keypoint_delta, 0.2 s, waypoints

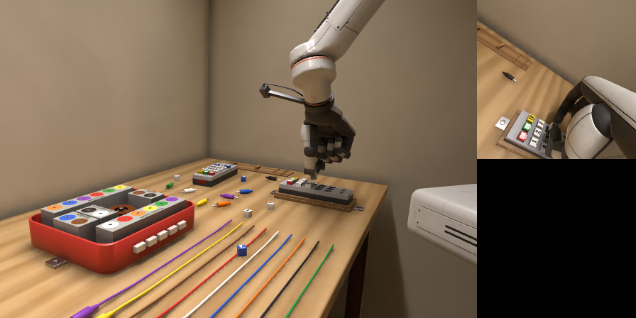R 200 223 853, -1 100 -1, 55 1 84, 0, tips 24 50 155, 26 79 157, 9 64 89, -14 61 80, -31 59 72. Base. Camera 281, 1 21 98, 100 -3 0

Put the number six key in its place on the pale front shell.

R507509498488498507483499499t502511494i502489494m500499500r500500500l501500500 B500500500
